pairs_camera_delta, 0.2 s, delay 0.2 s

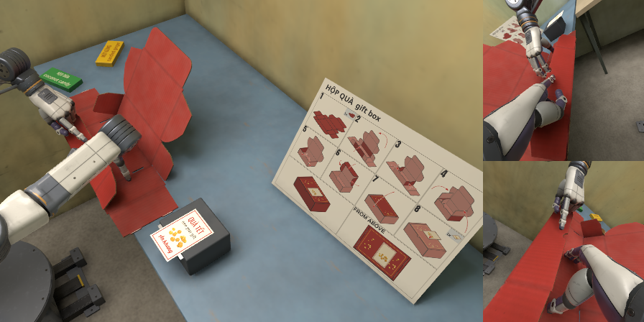R -325 4 1040, 1 63 77, -49 -67 56, 96, tips 14 -9 123, 21 106 124, 4 108 125, -13 106 122, -28 105 102. L -508 -81 1116, 4 66 75, -89 -31 32, 0, tips 34 -83 88, 30 -147 92, 6 -40 64, -10 -38 59, -22 -37 54. Camera 1604, -1 -65 -76

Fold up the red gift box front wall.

R: position x=+1 y=+8 z=+6 rotation rx=-1.2 ry=-0.6 rz=-0.3 grip=-10 thumb thumb_x=+0 thumb_y=+1 thumb_z=+0 index index_x=+0 index_y=+0 index_z=+0 middle middle_x=+2 middle_y=-7 middle_z=+2 ring ring_x=+0 ring_y=+0 ring_z=+0 little little_x=+0 little_y=+0 little_z=+0 | L: position x=-31 y=+11 z=-31 rotation rx=-1.5 ry=-1.1 rz=-4.3 thumb thumb_x=+0 thumb_y=+0 thumb_z=+0 index index_x=-11 index_y=-5 index_z=-9 middle middle_x=+0 middle_y=+0 middle_z=+0 ring ring_x=+0 ring_y=+0 ring_z=+0 little little_x=+0 little_y=-1 little_z=+2
